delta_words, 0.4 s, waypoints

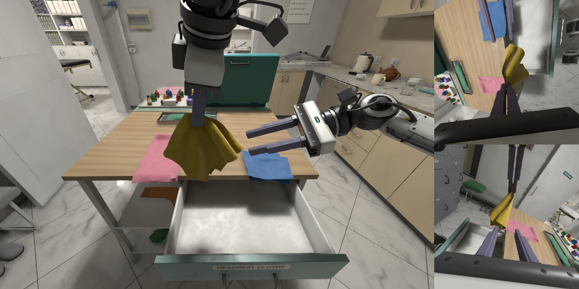R 92 232 354, -92 38 13, 0 -34 94, 45. L -43 152 326, -18 90 39, 1 40 -92, 5. Base. Head 0 34. Camera 1259, 0 56 83, 100 0 0

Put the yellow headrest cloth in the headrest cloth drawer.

R right 12 down 15 near 3 tipnear 5 ccw 4 tipleft 11 close 3 L left 10 up 8 tipaway 2 cw 2 tipright 5 close 5 B500500500 E500501
